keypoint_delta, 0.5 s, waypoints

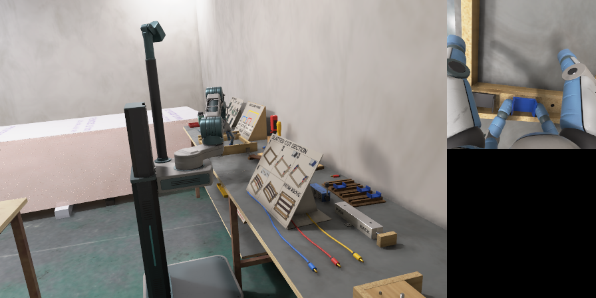R -32 527 2175, 3 99 14, 92 3 -38, 149, tips 0 -119 142, 93 0 158, 0 49 158, -35 0 158. Base. Camera 597, -2 25 97, 100 7 0

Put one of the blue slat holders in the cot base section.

R500500500490500504511501496t500500500i500500500m500518500r488500500
